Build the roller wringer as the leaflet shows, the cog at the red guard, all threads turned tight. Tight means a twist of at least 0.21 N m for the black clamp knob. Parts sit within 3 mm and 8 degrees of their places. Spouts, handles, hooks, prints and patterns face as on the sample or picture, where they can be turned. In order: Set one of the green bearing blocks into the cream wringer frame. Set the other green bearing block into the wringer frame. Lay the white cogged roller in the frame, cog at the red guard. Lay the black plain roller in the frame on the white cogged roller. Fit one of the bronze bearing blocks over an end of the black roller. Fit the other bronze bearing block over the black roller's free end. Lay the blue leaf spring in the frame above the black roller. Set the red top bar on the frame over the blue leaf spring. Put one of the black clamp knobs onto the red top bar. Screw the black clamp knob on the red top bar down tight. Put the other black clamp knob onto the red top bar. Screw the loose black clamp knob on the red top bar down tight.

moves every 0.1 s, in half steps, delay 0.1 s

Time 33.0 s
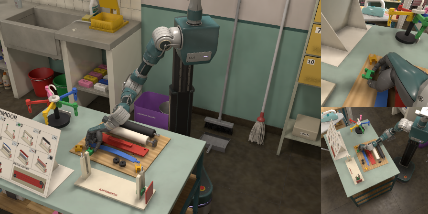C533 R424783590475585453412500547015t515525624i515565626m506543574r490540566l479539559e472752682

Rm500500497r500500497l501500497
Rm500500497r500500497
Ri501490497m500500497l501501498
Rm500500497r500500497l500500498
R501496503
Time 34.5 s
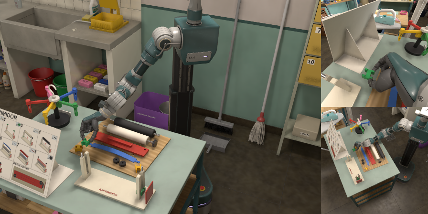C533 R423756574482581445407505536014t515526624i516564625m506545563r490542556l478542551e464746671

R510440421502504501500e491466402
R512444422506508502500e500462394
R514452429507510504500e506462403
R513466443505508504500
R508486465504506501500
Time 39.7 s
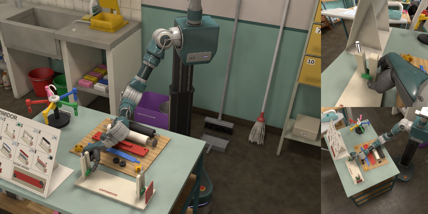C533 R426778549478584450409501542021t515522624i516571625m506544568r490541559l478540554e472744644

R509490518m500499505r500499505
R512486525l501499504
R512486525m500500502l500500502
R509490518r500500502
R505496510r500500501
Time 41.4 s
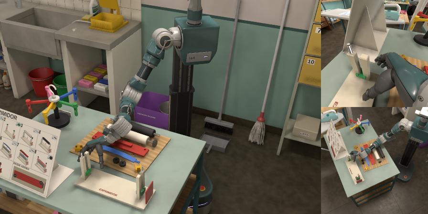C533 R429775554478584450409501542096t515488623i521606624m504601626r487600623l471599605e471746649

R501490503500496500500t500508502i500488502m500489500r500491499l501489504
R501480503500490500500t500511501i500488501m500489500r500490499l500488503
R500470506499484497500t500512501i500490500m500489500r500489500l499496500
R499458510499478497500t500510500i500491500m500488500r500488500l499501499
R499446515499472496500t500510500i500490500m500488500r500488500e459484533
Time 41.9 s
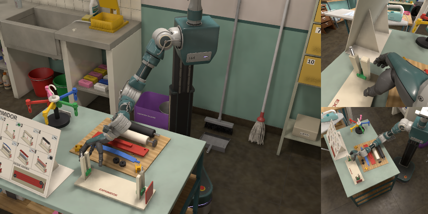C533 R429772554482584449407502536079t515499625i521592626m504592626r488594621l473582611e469745651

R501440522502468494500t500510500i500491500m500495500r500495500l499504498e455480539
R502440530503466492500t500509500i500498500m500496500r500495500e457480546
R506446538503464492500t500503500i500497500l499503498e461480552
R512454546503464492500t500503500l499508498
R516462552503464492500t500503499i500497499m500498499r500499500
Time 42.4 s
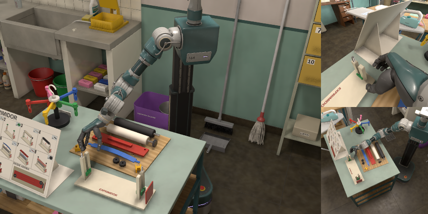C533 R430757560502585448400507507055t515512625i521582626m504581626r488581622l473582611e458741663

R518470557502464494500t501514498i500493499m500496499
R521480562504464495500t500501500i500499500m500499500l500498500
R528490567504464495500i500502500m500501500l500494500
R532498568501464496500
R537508572501464498500t500497500i500502500
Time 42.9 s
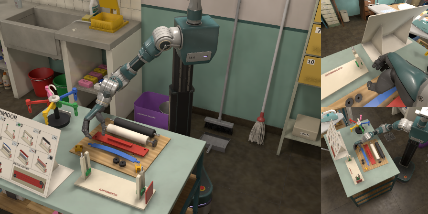C533 R436750576524586456405513473047t515517624i521578625m504579625r488580622l473586610e454739681

R541514571500464500500l500499500
R546520571497464501500e522494590
R548526569495464502500
R550534570493464502500
R553538567491464501500
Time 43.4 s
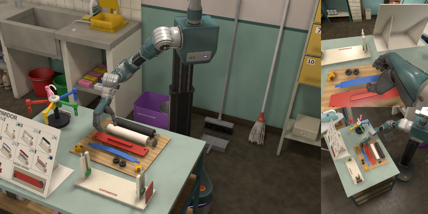C533 R448755595538586465419512442052t515514624i521580625m504580625r488580622l472583609e460738705

R556542564487466502500
R560544559487466502500
R558546552487468502500
R551542543489470501500
R535532529494478500500
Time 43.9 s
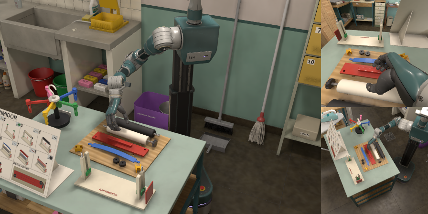C533 R463766612547583470442503419052t515514624i521580625m504580625r488580622l472583609e473733727

R519520513496486501500
R509508503498492499500
hold
R503500499
hold
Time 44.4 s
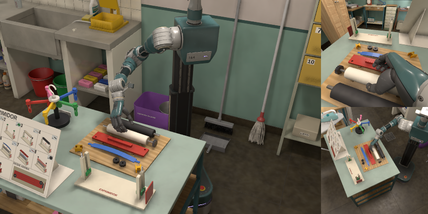C533 R468770617551582473453500412052t515514624i521580625m504580625r488580622l472583609e474730731

hold
hold
R503500497
R504502495
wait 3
R503502499502500505500
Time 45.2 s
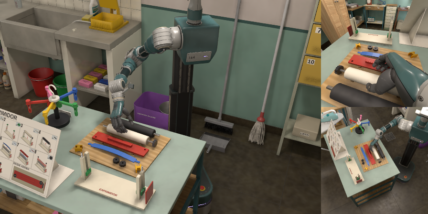C533 R468771616551582473453500412052t515514624i521580625m504580625r488580622l472583609e473730731

R504506499505498510500
R504510499508498513500
R504516499509500516500
R506526500506500513500
R504532499504500508500
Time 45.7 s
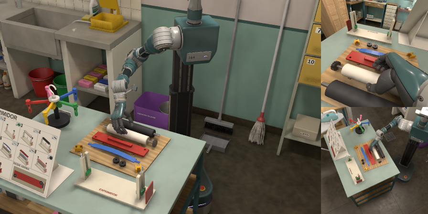C533 R468774616542588478453500412052t515514624i521580625m504580625r488580622l472583609e474731730

R503532499
R503526499
R503516499
hold
hold
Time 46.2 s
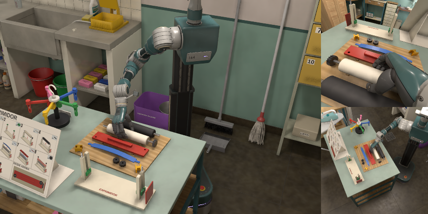C533 R468781616540589479453500412052t515514624i521580625m504580625r488580622l472583609e476734729

hold
hold
hold
R500498500
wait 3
Rt500505500i500495500m500496500r500495500l500496500
hold
Rt500505500i500495500m500496500r500495500l500496500
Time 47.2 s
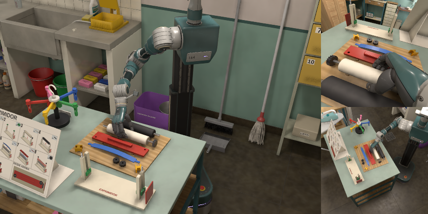C533 R468780616540589479453500412048t515516624i521578626m504578625r488578622l472581609e476734729

Rt500504500i500495500m500496500r500495500l500496500
Rt500499500i500495500m500501500r500499500l500496500
Rt500506499i500497499m500499500r500499500l500495500
Rt502522495i500490498m500495499r500497499l500496500
Rt503536489i499483496m500490498r500495499
Rt504538487i499480495m500490498r500494499
R502500501t503538486i499478494m500488497
Rl501497500
Rr501494499
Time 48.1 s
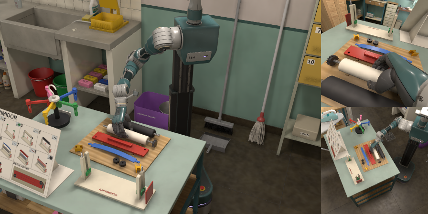C533 R468780616540589479454500411038t515521624i521573625m504575625r487575622l472575609e475733729

hold
R502492501
R502476501
R503460497
R503452492
R501448477497498501500
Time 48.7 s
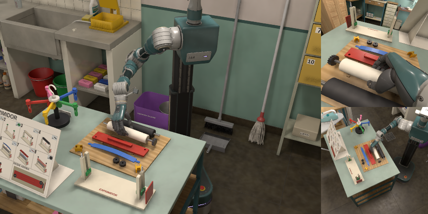C533 R468776616540589479453501412038t516521624i520573625m503575625r488574622l472574609e475733729

R501450454497498501500
R501452430495498502500
R498454415495498502500
R498452406495498502500
R496450406495498502500
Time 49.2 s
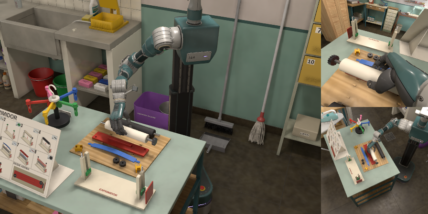C533 R468764600540589477455497411038t516521624i520573625m503574625r488574622l472574609e466736717

R494450407
R492450406497500501500
R492452406497498501500
R489452408
R487452409
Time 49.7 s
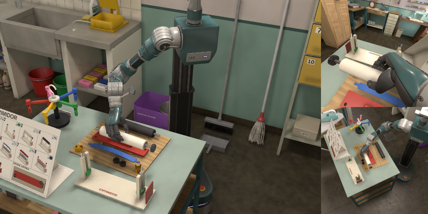C533 R466753573539589476457495410038t516521624i520573625m503574625r488574622l472574609e454737689

R487452409500498500500
R488452407501498498500t502538485r500494499
R486454406503500499500
R483458408503500499500
R482462409503498499500
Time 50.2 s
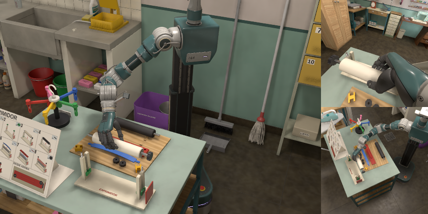C533 R462742547540589479458498410038t516521624i520573625m503574625r487574622l472573609e447728661

R483472420503498499500
R487488439503500499500
R492506461501500498500t501538486
R500518483
R503516499
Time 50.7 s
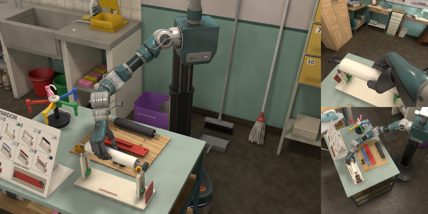C533 R457741529542589482458501409038t515521624i520573625m503574625r487574622l472573609e449720641

hold
hold
hold
R501494503
R501500503
R500508506498496499500
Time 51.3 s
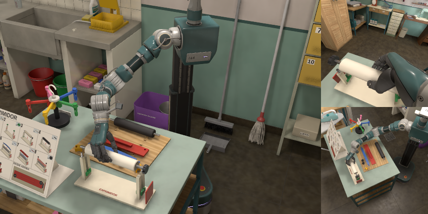C533 R457743529542589481458501409038t515521624i520573625m503574625r487574622l472574609e450722641

R499516508
R497520508
R501522504
R501524504
R501526504
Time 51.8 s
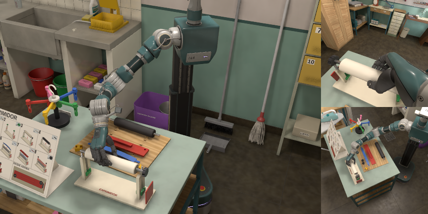C533 R457749529543588482460500408038t515521624i520573625m503574625r487574622l472574609e451724642

R501532504
R501538504499498502500
R501544503
R501546503500500500500
R502548505
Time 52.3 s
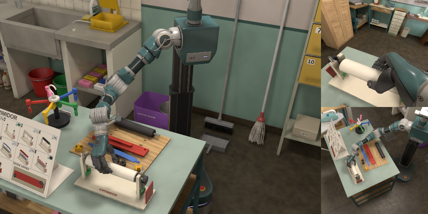C533 R457760529543589482461500408038t515521624i520573625m503574625r487574622l472573609e454727643

R501544503t500538485m501488496l499498500
R501536503
R501524504
R501516504
R501508504r501494499l500497500
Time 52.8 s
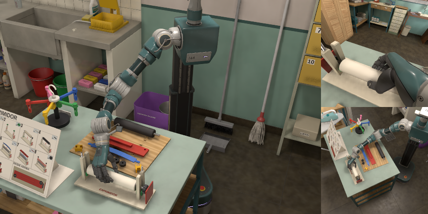C533 R457773529543588482461500408038t515521624i520573625m503574625r487574622l471573609e457731643

hold
hold
R503500503t500521495i500489498m501494499r500497499l500498500
Rt499500500i500499500m500499500r499500500l500501500
R503500503t500499500i500501500m500501500r500501500
Rt500499500i500502500m500502500r500502500l500502500
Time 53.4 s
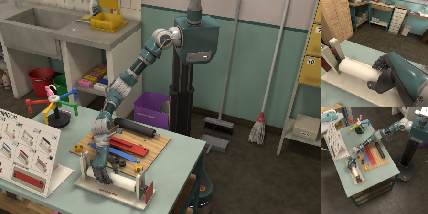C533 R457774530543588481461500408041t514518625i520573625m504574625r487574622l471573610e457732643

Rt500499500i500502500m500503500r500503500l500503500
Rt500498500i500503500m500503500r500503500l500504500
Rt500491499i500509500m500508500r500508500l500509500
Rt500493500m500506500r501505500l501507500
Rt500496500i501504500m500503500l501505500
Rt500501500i501499500m500499500
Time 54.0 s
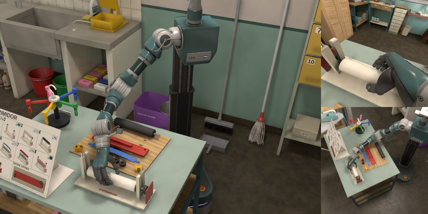C533 R457774530543588482461500408056t515511624i520582625m503582625r487582622l472582610e458732643

R501488503
R501474503
R502452507499500497500
R501432515499502491500
R500422530500502487500
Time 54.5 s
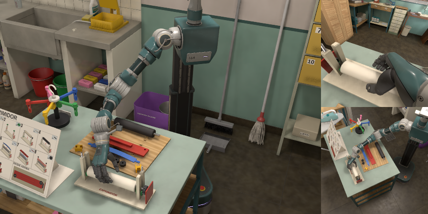C533 R457769530544588482461500408055t515512624i521581625m503582625r488582622l472584610e456730643

R500426544501502485500
R501440564502502482500
R504456582501500479500
R506472595501500479500
R507488602501502479500
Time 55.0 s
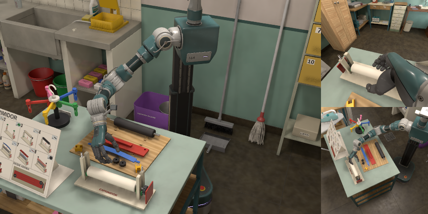C533 R457752543556581481459507409055t515512624i521581625m504582625r488582622l472584610e448728656

R511498603500502481500
R513506604501500484500
R514510602500500487500
R516514603499500491500
R517518603498500493500
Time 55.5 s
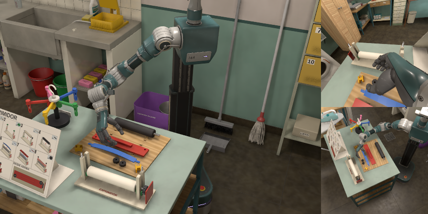C533 R460751570567571480459513410055t515512624i521581625m504582625r488582622l472584610e450735681

R518520601499502497500
R521522600
R523522599497502503500
R524524597496502507500
R524526595497502509500
